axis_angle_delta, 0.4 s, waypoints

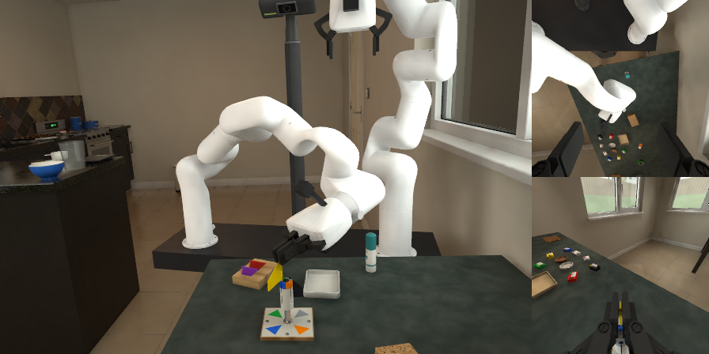R 568 111 157, 79 -56 -26, -58 -81 -1, 4. L 281 220 531, 0 0 -100, 0 100 0, 89. Camera 1224 276 454, -94 -28 -22, -27 96 -6

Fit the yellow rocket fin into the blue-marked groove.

right position: 0.0 0.0 -0.7; rotation: -0.01 0.84 0.55 0.6; gripper: 0.0
left position: 0.0 0.0 0.0; rotation: 0.60 0.74 0.30 0.2
